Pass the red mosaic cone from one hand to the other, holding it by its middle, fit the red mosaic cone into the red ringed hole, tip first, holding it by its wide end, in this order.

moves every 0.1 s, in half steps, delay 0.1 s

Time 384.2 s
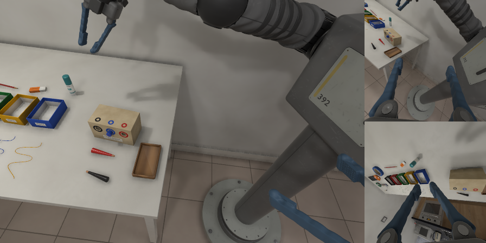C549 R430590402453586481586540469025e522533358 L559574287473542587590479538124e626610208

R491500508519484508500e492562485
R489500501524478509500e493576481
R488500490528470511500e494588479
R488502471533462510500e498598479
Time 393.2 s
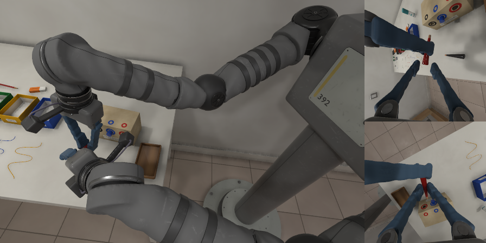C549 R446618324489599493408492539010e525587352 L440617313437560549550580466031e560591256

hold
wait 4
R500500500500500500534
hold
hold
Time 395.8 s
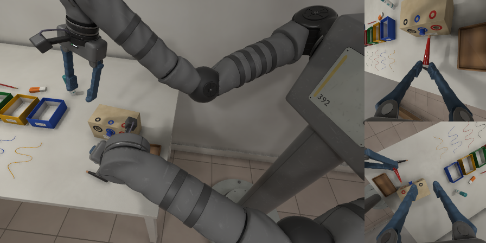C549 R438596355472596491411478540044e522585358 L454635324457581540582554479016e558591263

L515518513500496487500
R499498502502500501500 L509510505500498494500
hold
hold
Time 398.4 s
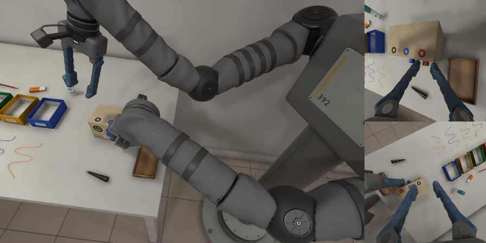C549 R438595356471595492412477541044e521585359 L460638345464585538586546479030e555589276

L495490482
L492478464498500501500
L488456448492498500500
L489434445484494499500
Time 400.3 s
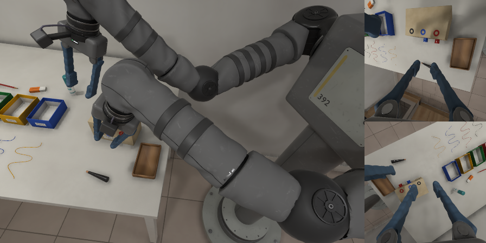C549 R438595356471595492412477540044e521585359 L457617330462591515588541477030e551569274

done
